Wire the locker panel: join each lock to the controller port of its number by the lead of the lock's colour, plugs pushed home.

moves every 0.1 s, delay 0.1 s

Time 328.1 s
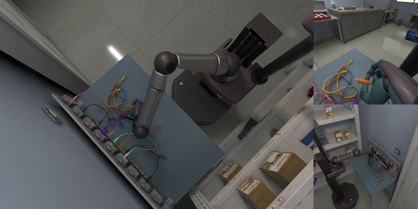C581 R464835299450586510530506595001t518535606i519557607m506545562r490542556l478542551e513744336

R461483495498460500500
R459485495498459500500t501506497i501494497r500501499e506488531
R458486494499459500500t501507497i501493497
R456487493499459500500t501508496i502492496
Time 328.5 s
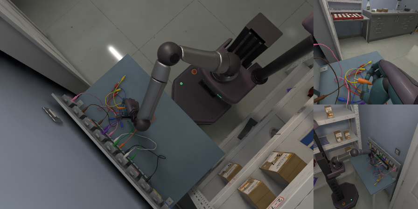C581 R451830296451586487487508599001t518535606i519557607m506545562r490542556l478542551e515739345

R454488491498460500500t501510495i502491495
R449490486498461500500t501511494i502490494
R447492481498465500500i501489494
R451495477499474500500t501512494i501488494
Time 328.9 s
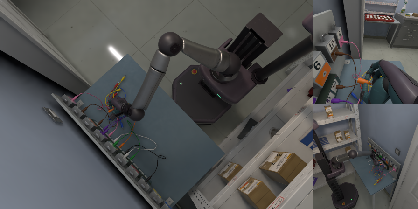C581 R437827292462586467448510585001t518535605i519557607m506545562r490543556l478542551e515740353

R460498477499484500500
R475500482
hold
R496500496t501509496i500492495
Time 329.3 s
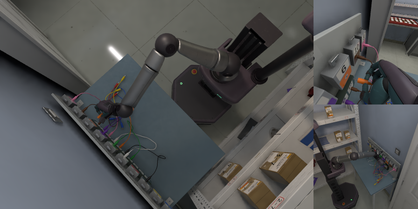C581 R425826285469586460433510573001t518535606i520557608m506545562r490543556l478542551e511746351

Rt501505498i500495497
hold
hold
Rt501506497
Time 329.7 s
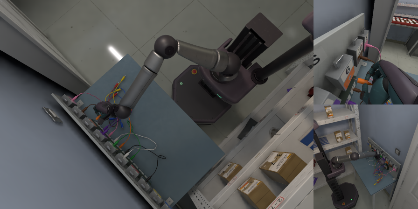C581 R424826285469586459433510573002t518534606i519557608m506545562r490543556l478542551e511746351

hold
hold
R499499499501502499500
R498499497501503499500
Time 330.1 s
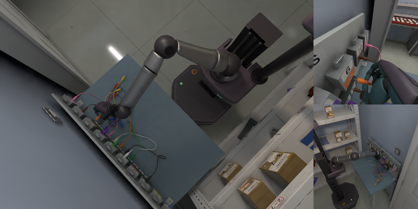C581 R424826285469586459433510573001t518534606i519557608m506545562r490543556l478542551e511746351

R497499496501503499500
R496500495501502499500
R496499496
R496500495
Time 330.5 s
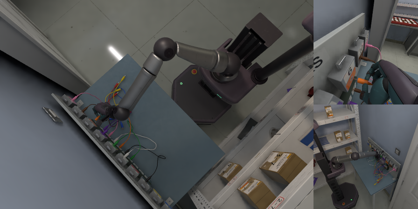C581 R423826284469587461435510575001t518534606i519557608m506545562r490543556l478542551e510748348

R496499494
R496499494
hold
Ri501494497
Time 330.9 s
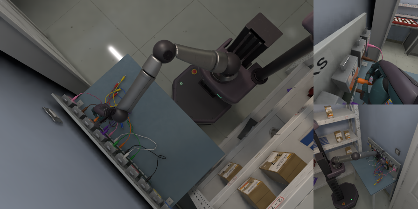C581 R422826282469587462435510576001t517534606i519557608m506545562r490543556l478542551e510749347

Rt502508497i501493497
Rt502509496i501492496
Rt503510495i502491495
Rt502511494i502489494
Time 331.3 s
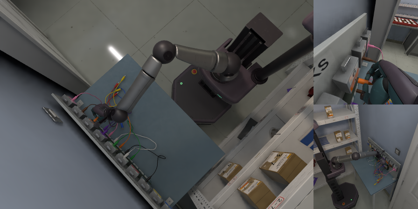C581 R421826282469587462435510576001t517535606i519557607m506545562r490543556l478542551e510749346

Rt503515492i503486492m500500501
Rt505524485i505479485m500499501r500500501
R499499498t505528480i506475480
R498498496i507474479
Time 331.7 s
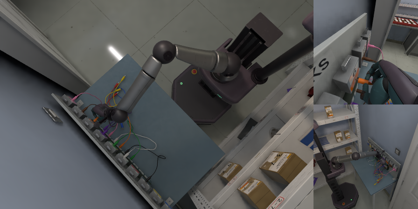C581 R421826282469587462435510576000t517535606i518557608m506545563r490543556l478542551e510749346

R496498494t506528479r500501500
R495498492i507473478m500501499
R494498492
R493497491
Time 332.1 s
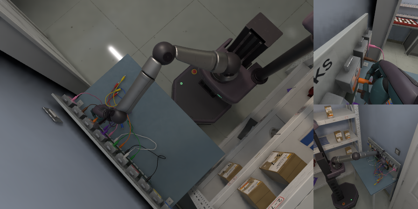C581 R421826281469587462436510576000t516537605i518558608m506545563r490543556l478542551e509750345

R492497490
hold
R495498493
hold
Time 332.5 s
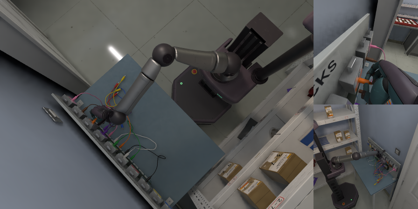C581 R420826280469587462436510576000t515537605i518558608m506545562r490543556l478542551e509751344

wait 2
R500498498t503515491i503484490
R503498503t501500500i500499500
R505496505t500498500i500502500
R508492507500500500500t500496500i499504500
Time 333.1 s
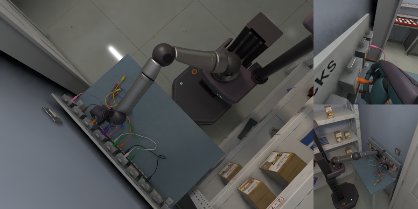C581 R420826280469587462436510576001t515536606i519558608m506545562r490543556l478542551e509750345

R515487515499502501500t500495500i499505500m500499503r500499502l500499501
R523483525498506503500t501495500i499505499m500499506r500497504l501498505e512477523
R529482538494518510500t502498501i500502500r500499503l500499503
R533485548491531518500m500500506r500497504l501497504
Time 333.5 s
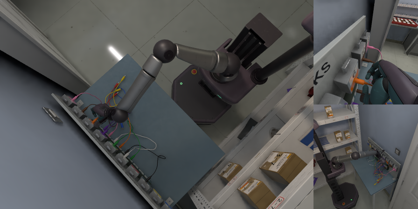C581 R424822284466586462438510578009t516530606i518564608m506544567r490541559l479540554e512743350

R532490551490543525500i500499500m500500505r500498504l501498503
R528494550490549531500m500499505
R524498549494551534500r500500502l500500502e496505473
R522501550497551535500r500500502
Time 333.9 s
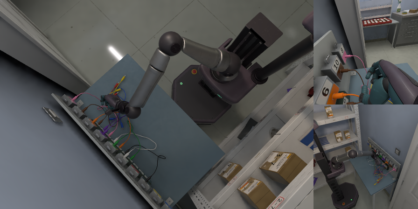C581 R432819300432570476474508596008t517530607i518564608m506544573r490539563l479538558e516737348

R523508555501545532500
R524516560504536528500r500501501l500501501
R523527563505516516500r500501501
R521536562504495503500
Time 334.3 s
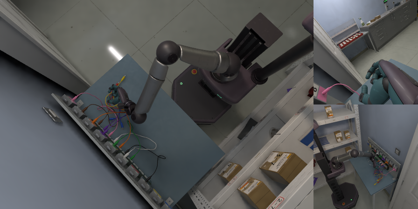C581 R437821319411543513517506598008t517530607i518563608m506543574r490540565l479539559e512744343

R519541558502474489500e512485552
R517543552502460479500e522476564
R516544546505452473500e528475566
R515545541508448472500
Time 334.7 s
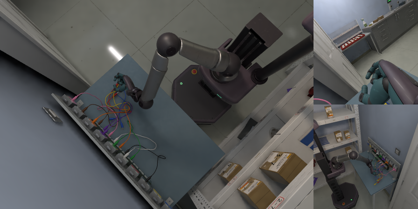C581 R442833336414551492493503600008t517530607i518563608m506543574r490540566l479539559e517738360

R515545539513447472500
R515546538516447474500
R515551538518451478500
R514557538517457483500
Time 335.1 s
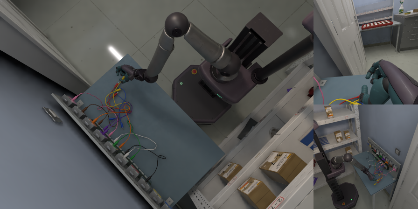C581 R447848346446575461441500581008t517530607i518563608m506543574r490540566l479539559e524736375

R512555530512469489500
R508547521507482494500e495536533
R505531510e495527520
Re496516510
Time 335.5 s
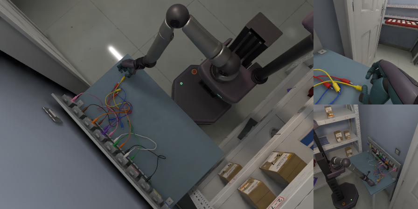C581 R451865355470585457419500558008t517530607i518563608m506543574r490540566l479539559e523746386

R501506501501499500500
hold
hold
hold
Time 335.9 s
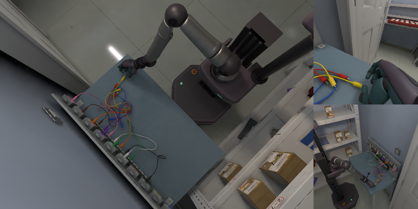C581 R451868356471586458418500557008t517530607i518563608m506543574r490540566l479539559e523747387

R496508493500499500500
R492517486
R492524485
R494524489
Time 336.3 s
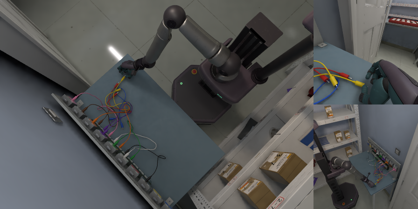C581 R449872353471586457417500556008t517530607i518563608m506543574r490540566l479539559e520751386

R497517494
hold
R500503499
hold
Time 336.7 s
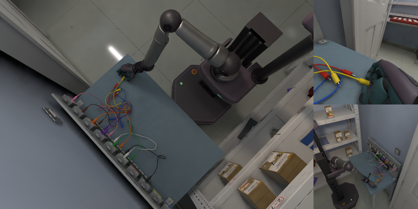C581 R448877351471586457417500556008t517530607i518563608m506543574r490540566l479539559e517755385

hold
R501500500t500505500i501495500
hold
Ri501495500
Rt500501500i501495500
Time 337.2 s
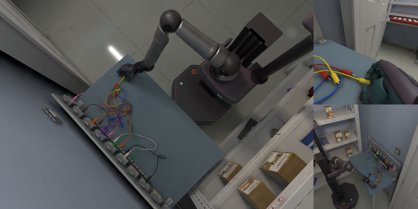C581 R448877351471586457417500556002t518534607i519559608m506543574r490540566l479539559e517755385

Rt500504497i501493496m500500499r500500499l500500499
Rt501511493i502487492m500500497r500500497l500500497
Rt502515491i503486490l501500497
R502498500t501510494i502491494m500500497r500500497
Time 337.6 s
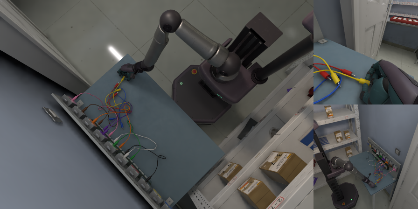C581 R448877351471586457417500556000t518535605i519557607m507543571r490540563l479539557e517755385

R505488499500502500500t501508497i502492497m500500497r500500497l501501498
R511477497500507500500m500500497l501501498
R523474492500517500500i501492496m500500497r500500497l500500498
R537478488501528500500t501508496m500500497r500500497l500500498e497471461
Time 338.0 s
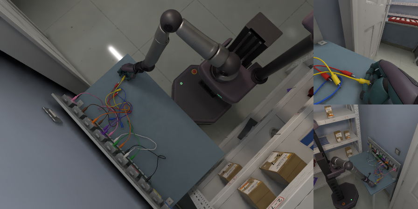C581 R450872351469586459421500561000t518535606i520557608m507543568r491540560l479540554e518750382

R547486485501536499500t501509495i501491494m500500497l500500498
R552492486502540499500t501511494i502489494m500500497r499501498l500501498
R555496485502541498500t502513493i503488493m500501498
R556498484502541498500t502515491i503486491m500501498r500501499l500501499
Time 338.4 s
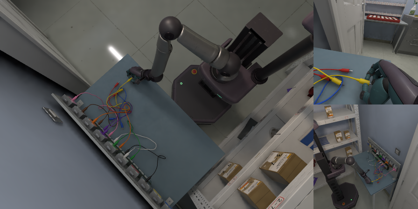C581 R464869346456586474450500587000t518535606i518557608m507544564r490541558l479541552e515745368

R557499478501541498500t502517490i503484490r500501499l500501499
R558499472501540498500t502519489i504483488m500501499e485515462
R556499462501537498500r500501499e484519461
R554499455501534498500r500501499e485522459
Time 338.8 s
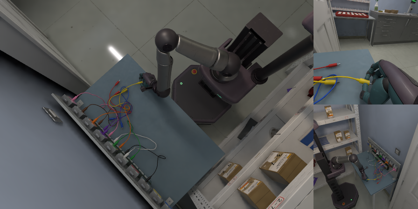C581 R480868340451587495490500600001t518535606i519557608m507545563r490542557l478542551e511748356

R551500449501531499500e486524457
R548500447500529499500e489526455
R547500446500527499500e491526456
R546500445500526499500e493526457
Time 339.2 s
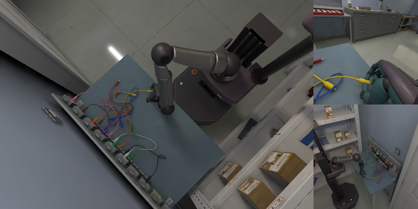C581 R495868324452587511522500598001t518535606i518557608m507545563r490542556l478542551e507755343

R546500445500526500500e495527458
R546500445500526500500
R545500446500524500500
R545500446500520500500
